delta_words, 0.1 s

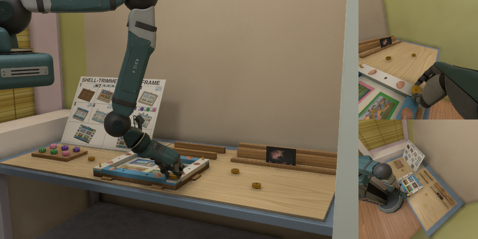R -25 405 1216, 21 84 50, 90 4 -44, 9, tips 9 31 123, 16 65 125, 6 45 63. Base. Camera 1259, 0 19 98, 100 1 0

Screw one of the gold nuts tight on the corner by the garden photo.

R right 1 down 2 near 3 tipaway 0 open 1t500498500i501502500m500500500 B500500500
